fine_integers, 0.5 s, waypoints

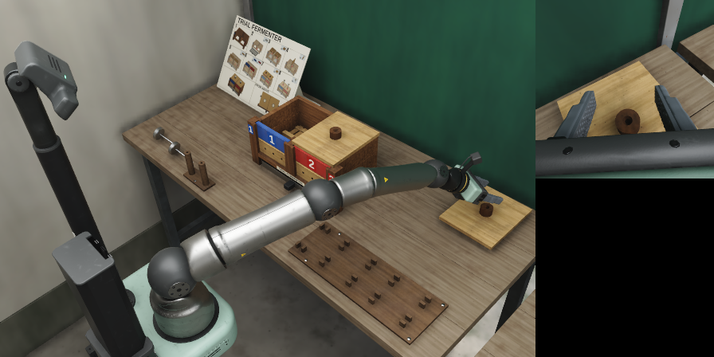R 902 -299 99, 74 -40 -54, -47 -88 0, 65. Base. Camera -275 -809 1234, 45 60 -66, 74 -66 -9
90151,-29885,9901,24930,-6238,13559,6541,0,0,0

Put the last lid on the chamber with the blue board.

90247,-29813,2914,24931,-6234,13570,6541,0,18,0
